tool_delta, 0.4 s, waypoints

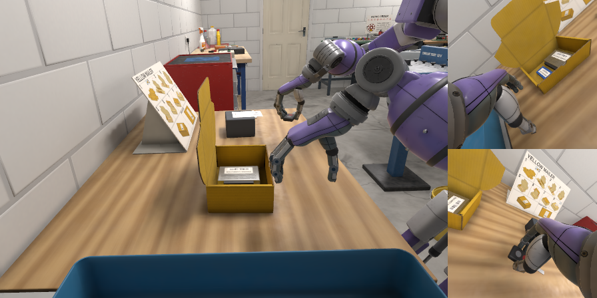R 201 293 950, -3 100 1, -92 -3 39, 29, tips 15 18 125, 21 62 126, 4 62 126, -13 61 122. L 148 279 510, 0 100 0, 97 0 -23, 84, tips 15 3 124, 21 -96 125, 4 -96 125, -13 -96 122. Base. Camera 1210, -2 39 92, 100 4 0

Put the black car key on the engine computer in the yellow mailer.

R597487501501500478484t501529492i499486495m500493497r501496499 L500500500500500500500t500500500i500499500m500500500r500499500 B500500500
